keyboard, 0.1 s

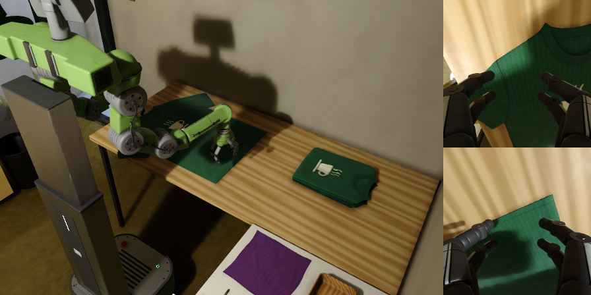R 15 1195 1392, 4 100 5, -85 6 -52, 68, tips 18 -43 147, 18 41 147, -18 41 147, -18 -41 147. L -480 1198 1730, 0 100 0, 74 0 67, 68, tips 18 42 146, 18 -42 146, -18 -42 146, -18 42 146. Base. Camera 1305, 0 64 77, 100 0 0

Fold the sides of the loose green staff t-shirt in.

R> f4 w3 q3 x7 thumb 0 2 0 index 0 -6 -1 middle 0 -6 -1 ring 0 6 -1 L> a1 f3 w4 q1 x2 index 0 0 -1 middle 0 0 -1 ring 0 0 -1
